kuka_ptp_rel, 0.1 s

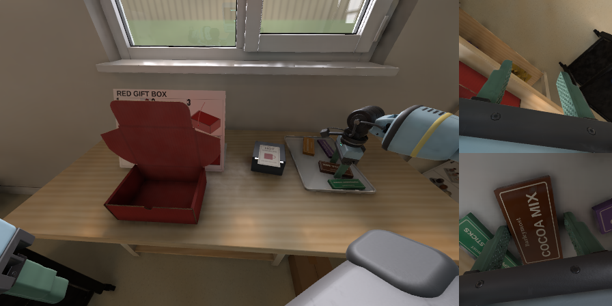R joints 126 87 -97 91 -90 84 -43, 439 -591 18, 0 0 -100, 73 -68 0, 73. L joints 150 46 -87 132 -62 94 -93, 348 169 201, 0 0 -100, 0 100 0, 60. Torso joints 287. Base. Head -25 39. Camera 227 -36 439, 70 -33 -63, -42 -91 0

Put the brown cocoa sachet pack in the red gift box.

R: PTP_REL {A1 0.12, A2 -0.01, A3 0.18, A4 0.00, A5 0.00, A6 0.28, A7 0.01}
R: GRIP(45.6)
L: PTP_REL {A1 0.01, A2 0.08, A3 0.02, A4 0.06, A5 0.01, A6 0.00, A7 -0.01}
